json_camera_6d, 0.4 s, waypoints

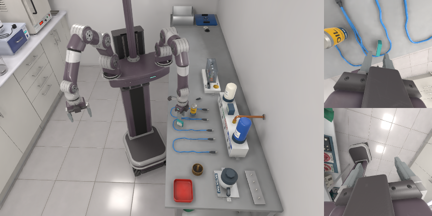R -468 50 1250, 1 70 71, -93 27 -26, 94. L 132 54 1493, 1 70 71, -58 59 -57, 34. Base. Camera 1197, -1 -71 -71
{"right": {"position": [-0.468, 0.050, 1.250], "rotation": [0.377, 0.656, -0.654, -0.926, 0.275, -0.259], "gripper": 0.094}, "left": {"position": [0.132, 0.054, 1.493], "rotation": [0.816, 0.404, -0.413, -0.578, 0.585, -0.569], "gripper": 0.034}, "base": [0.000, 0.000, 0.000]}

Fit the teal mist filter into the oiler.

{"right": {"position": [-0.468, 0.050, 1.250], "rotation": [0.377, 0.655, -0.655, -0.926, 0.274, -0.260], "gripper": 0.094}, "left": {"position": [0.131, 0.096, 1.532], "rotation": [0.821, 0.402, -0.406, -0.571, 0.591, -0.570], "gripper": 0.034}, "base": [0.000, 0.000, 0.000]}
